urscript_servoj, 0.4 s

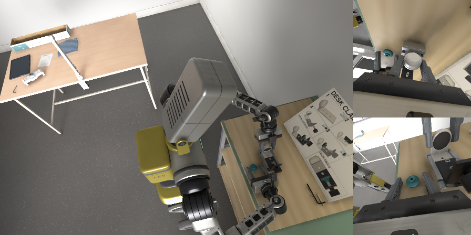R joints 7 28 -19 100 -90 76 -75, 365 -68 28, -4 90 -42, 100 4 0, 54. L joints 53 22 -59 95 -112 83 152, 446 -2 77, 2 -42 -91, 100 4 0, 44. Torso joints 458. Base. Camera 42 -331 1106, 0 52 -86, 97 -20 -11
servoj([0.1224, 0.4820, -0.3352, 1.7480, -1.5637, 1.3195, -1.3129]) # right
rq_move(130) # right
servoj([0.9318, 0.3796, -1.0347, 1.6512, -1.9529, 1.4558, 2.6517]) # left
rq_move(154) # left
set_torso([0.458])
set_base([0.000, 0.000, 0.0000])

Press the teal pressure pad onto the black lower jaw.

servoj([0.1227, 0.4811, -0.3350, 1.7446, -1.5598, 1.3213, -1.3127]) # right
rq_move(254) # right
servoj([0.9319, 0.3793, -1.0339, 1.6497, -1.9504, 1.4563, 2.6511]) # left
rq_move(178) # left
set_base([0.000, 0.000, 0.0005])
